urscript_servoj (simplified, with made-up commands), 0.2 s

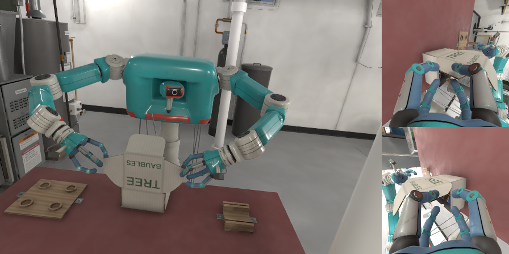R joints 60 54 -60 80 -53 54 -21, 545 -160 154, 8 81 -59, -76 -33 -56, 36, tips 0 -25 123, 25 0 123, 0 25 123, -24 0 123. L joints 69 47 -70 68 -43 57 -32, 563 125 156, 0 -81 -59, 71 -41 57, 36, tips 0 25 123, 24 0 123, 0 -24 123, -24 0 123. Torso joints 459. Base. Camera 1201 130 564, -93 -1 -36, -5 99 9
right: servoj([1.0421, 0.9411, -1.0516, 1.3898, -0.9288, 0.9374, -0.3726])
right: rq_move(182)
right: set_thumb([0.000, -0.025, 0.123])
right: set_index([0.025, 0.000, 0.123])
right: set_middle([0.000, 0.025, 0.123])
right: set_ring([-0.024, 0.000, 0.123])
left: servoj([1.2023, 0.8205, -1.2274, 1.1869, -0.7569, 0.9923, -0.5615])
left: rq_move(183)
left: set_thumb([0.000, 0.025, 0.123])
left: set_index([0.024, 0.000, 0.123])
left: set_middle([0.000, -0.024, 0.123])
left: set_ring([-0.024, 0.000, 0.123])
set_torso([0.459])
set_base([0.000, 0.000, 0.0000])

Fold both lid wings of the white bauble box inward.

right: servoj([1.0495, 0.9083, -1.0626, 1.3933, -0.9522, 0.8986, -0.3579])
right: rq_move(181)
right: set_middle([0.000, 0.024, 0.123])
right: set_ring([-0.025, 0.000, 0.123])
left: servoj([1.2111, 0.7904, -1.2404, 1.1935, -0.7742, 0.9581, -0.5375])
left: rq_move(182)
left: set_index([0.025, 0.000, 0.123])
left: set_middle([0.000, -0.025, 0.123])
set_base([0.000, 0.000, -0.0004])
